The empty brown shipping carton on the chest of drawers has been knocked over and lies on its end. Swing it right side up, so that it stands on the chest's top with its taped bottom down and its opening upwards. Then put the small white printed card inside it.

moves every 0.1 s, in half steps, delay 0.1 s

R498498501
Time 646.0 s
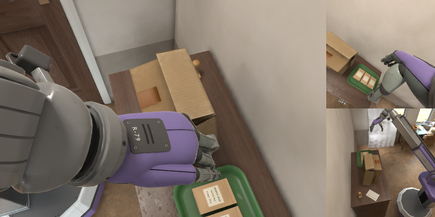C561 R498581278500600500596500529093t515490622i521603619m504605623r487605619l472601598e454546277

R501506516496502499500
R502516541489504499500
R504526572483504499500
R506532592479506498500
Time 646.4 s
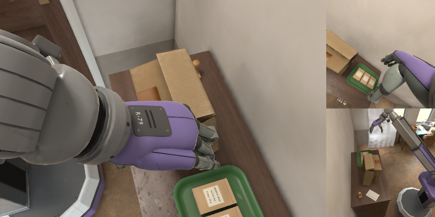C561 R498585286500600493596502527093t515490622i521603619m504605623r487605619l472601598e454549287

R507536604476508497500
R507538608476508495500
R507536610474506497500
R510536612474506497500
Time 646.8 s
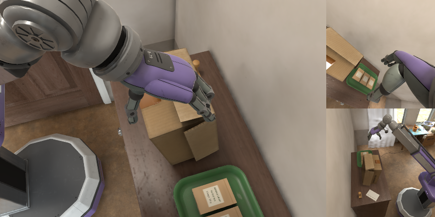C561 R500592306502597476598504521093t515490622i521603619m504605623r487605619l472601598e453556314

R510536614474506497500
R510536612476506497500
R510534612476506497500
R510532612476506497500
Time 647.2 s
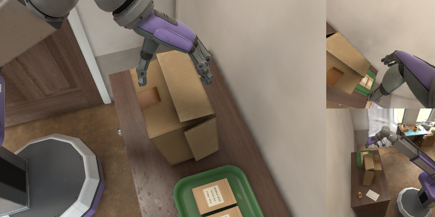C561 R502599326502592461599505516093t515490622i521603619m504605623r487605619l472601598e454563335

R508534612476506497500
R507536610476508497500
R507540608476508497500
R507542608476506495500
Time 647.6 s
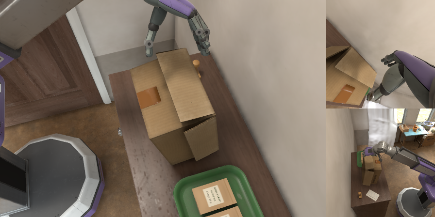C561 R505607351501582443599505509093t515490622i521603619m504605623r487605619l472601598e455575370

R506548605476506495500
R502554601475508493500
R502564593475508493500
R500576585472508491500
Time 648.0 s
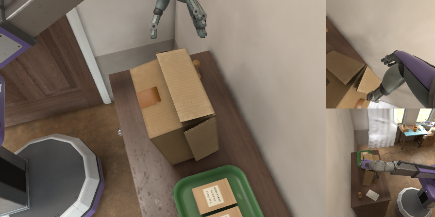C561 R506618372501571429600501503093t515490622i521603619m504605623r487605619l472601598e456589395

R499588575472508491500
R498596563472508491500
R496604545472506491500
R494610531473504493500
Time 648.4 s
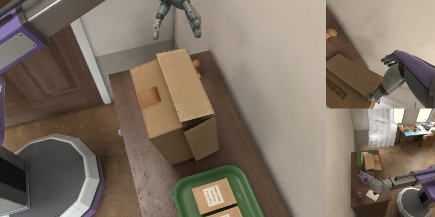C561 R506637385501554416600495498093t515490622i521603619m504605623r487605619l472602598e456614414

R495608512477504494500
R497604497480504495500
R499588484484502496500
R502566477491502498500
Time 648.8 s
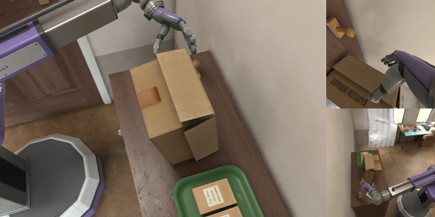C561 R505658386501540409599490496093t515490622i521603619m504605623r487605619l472602598e456638418

R502542477
R500518485500500500500
R500504494
R499498496
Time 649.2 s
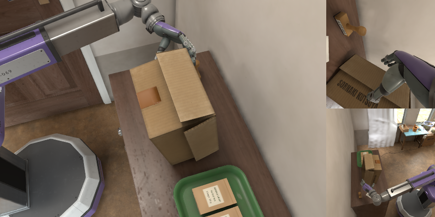C561 R506664383500539408599490496093t515490622i521603619m504605623r487605619l472602598e456644416

hold
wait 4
R499496496
R498496494
hold
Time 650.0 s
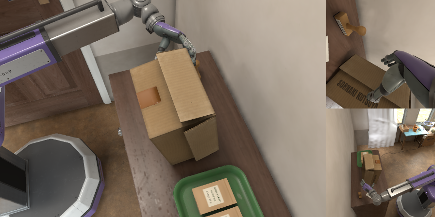C561 R506663383500539408599490496093t515490622i521603619m504605623r487605619l472602598e456643416

R497498497
hold
hold
R503498489
R507498475499500502500
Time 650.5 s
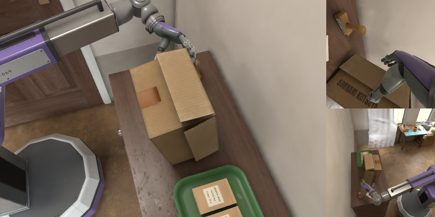C561 R506663383500539408599490496093t515490622i521603619m504605623r487605619l472602598e456643415

R512498461
R513498452
R511502451501500502500
R507506454
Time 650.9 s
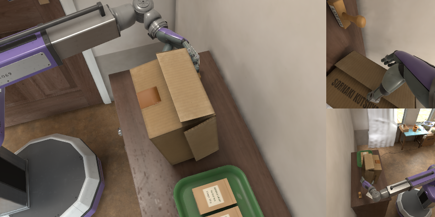C561 R508664374499539408600492496093t515490622i521603619m504605623r487605619l472602598e458643408

R504506463
R500506471
R499504482
hold
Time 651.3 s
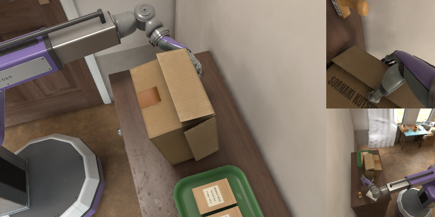C561 R509665368499539408600492496093t515490622i521603619m504605623r487605619l472602598e459644404

R499498496
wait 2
Rt500502500i500498501m500498500r500498500l500499501
Rt500505500i500495502m500494500r500495500l500496502
Rt500509500i500492502m500491500r500491500l500494503
Rt500510500i500491503m500489500r500490500l500492504
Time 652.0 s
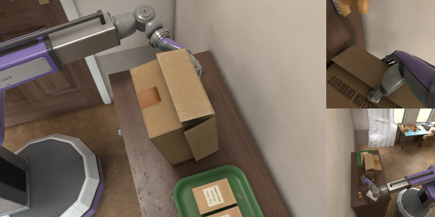C561 R509665368499539408600492496092t515493622i521600620m504602623r488602620l472599600e459645403

Rt500511500i500490502m500489500r500489500
Ri500497501m500495500r500491500l501495502
Rt500499500i500505499m500495500r500496500
Rt500504501i500501500m500500499l500497501
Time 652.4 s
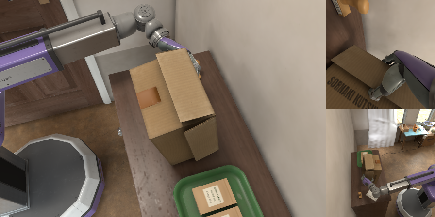C561 R509665368499539408600492496078t515500622i521596621m504591623r488590620l472592603e459645403

Rt500510501i500495501m500498500
Rt500518500i500491502m500497500l500501500
Rt501518500i500491502l500503499
Rt500518499i500491502m500496500r500499500l500502499
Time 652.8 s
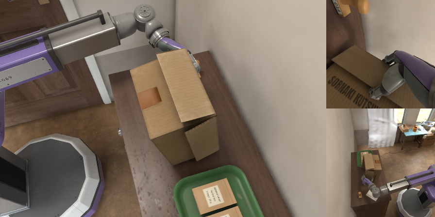C561 R509665368499539408600492496074t515503622i521597621m504587623r488590620l472593603e459645403

Rt500517499i499488502m500497500r500497500l500499501
hold
Rl501500500
Ri500489502m500499500l501498501
R499496498501500496500
R502492499502498491500
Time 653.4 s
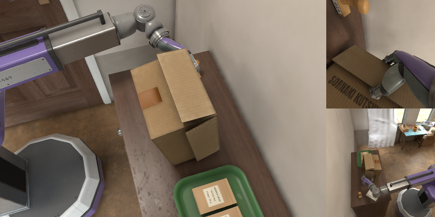C561 R509665368499539408600492496072t515503622i521596621m504585623r488587620l472593603e458645403

R506486500504498486500
R506484500505496482500l500497501
R506482500506496477500
R506480500509496472500
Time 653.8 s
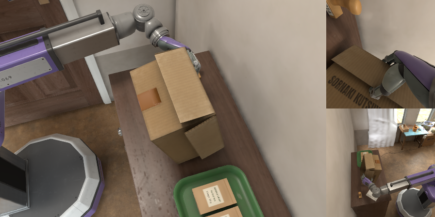C561 R510663368504541409599483497072t516503622i521596621m504585623r488587620l473592603e458644402

R506482500509496468500m500499500l499500500
R506482498509496466500
R506486498510496464500
R504490499510496464500l500501500
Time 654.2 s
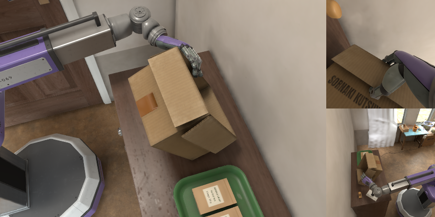C561 R513660369517544412592460498072t516503622i521596621m504585623r488587620l472592603e454646401

R499494498511498466500
R497496497513498465500
R493500496512498463500t499516499l501497501
R490506493510500464500
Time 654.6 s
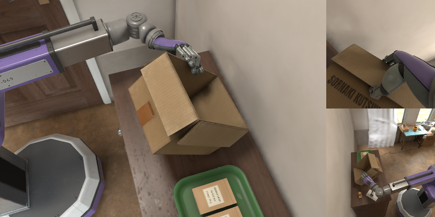C561 R513659369530546416579439495072t516504622i521596621m504585623r488587620l472594602e451650399

R483512492510502464500
R477514492513502465500
R470516490511502466500l500501500
R463520488510504464500
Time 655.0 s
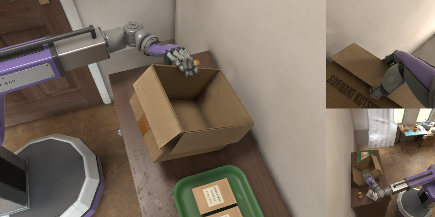C561 R510662368541544420561421488072t516503622i521596621m504585623r488587620l472592603e447659398

R461526488511504466500
R459528487511502466500t498516499r500498500l500497501
R461528486509502468500
R465528487509502472500
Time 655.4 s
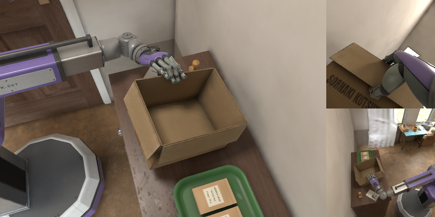C561 R502667366550538422539410481072t516504622i521596621m504585623r488587620l472592603e441669397

R472524489506502477500t498517499l500499500
R474522491505502480500l500501500
R479518494504500484500
R486514494504500486500
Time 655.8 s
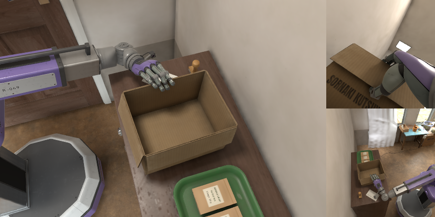C561 R498672364555534423525406476072t515504622i521596621m504585623r487586620l472591603e438674396

R490510495l500498501
Rl500496501
hold
hold
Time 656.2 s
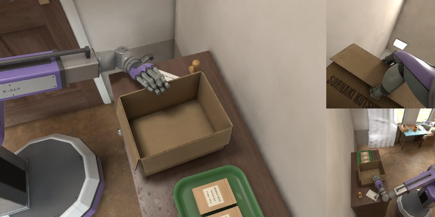C561 R496674364557532424520405474072t515504622i521596621m504585623r487586620l472592603e437677396

Rt500511500i499492502l500500501
Rt500503500i500498501m500499500r500499500l500501500
Rt500499500i501500500m500501500r500501500l500501500
Ri500501500
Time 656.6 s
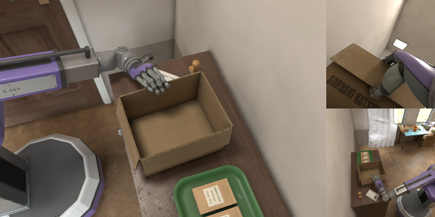C561 R496674364557532424520405475075t515502622i522599621m504586623r487587620l472593603e437677396

Rt500499500m500501500r500502500l500501500
Rt500499500i499500500m500501500
Rt500497500i500502499m500504500r500504500l500502499
Rt500492500i500504499m500511500r500507500l500505497
Rt500491499i500505498m500517499r500514500
Rt500494500l499506497
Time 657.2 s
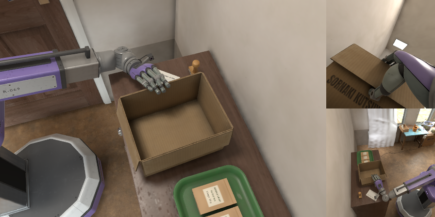C561 R496674364557532424520405475089t515495622i522603619m504597623r487595620l473598600e437677396

Ri500501500m500506500
Rl499502499
Rl500499500
Rm500499500
